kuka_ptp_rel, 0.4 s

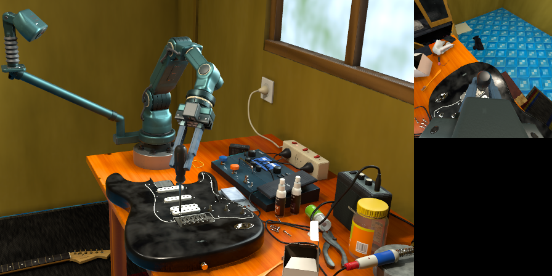R joints -7 34 79 -46 48 77, 458 -96 906, 49 -48 -73, -69 -72 0, 23. Camera 1474 -485 1359, -86 38 -34, 40 92 3

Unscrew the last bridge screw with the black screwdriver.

PTP_REL {A1 -1.82, A2 8.24, A3 -15.26, A4 1.55, A5 12.38, A6 2.98}
GRIP(0.0)
